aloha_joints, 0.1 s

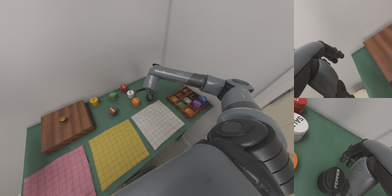R joints 37 68 -41 110 -144 80 -115, 557 -269 863, -1 -14 -99, 94 -35 4, 63, tips 17 6 124, 27 86 125, 6 87 125, -13 40 67. L joints -11 57 35 138 58 -99 34, 420 438 1059, 0 -1 -100, -96 -26 0, 96, tips 17 13 122, 29 -106 123, 6 -107 125, -18 -107 121. Torso joints 626. Base. Head -26 49. Camera 121 -34 1378, 59 -29 -75, -44 -90 0
[-0.189, 0.996, 0.619, 2.409, 1.004, -1.724, 0.590, 1.00, 0.017, 0.013, 0.122, 0.029, -0.106, 0.123, 0.006, -0.107, 0.125, -0.018, -0.107, 0.121, 0.644, 1.191, -0.721, 1.913, -2.518, 1.389, -2.012, 0.66, 0.017, 0.006, 0.124, 0.027, 0.086, 0.125, 0.006, 0.087, 0.125, -0.013, 0.040, 0.067, 0.626, 0.000, 0.000, 0.000, -0.451, 0.851]

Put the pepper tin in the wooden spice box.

[-0.188, 0.997, 0.618, 2.408, 1.004, -1.725, 0.590, 1.00, 0.017, 0.013, 0.122, 0.029, -0.106, 0.124, 0.006, -0.107, 0.125, -0.018, -0.107, 0.121, 0.639, 1.184, -0.729, 1.906, -2.529, 1.379, -2.008, 0.66, 0.017, 0.007, 0.124, 0.028, 0.087, 0.125, 0.006, 0.088, 0.125, -0.013, 0.040, 0.067, 0.626, 0.000, 0.000, 0.000, -0.450, 0.851]
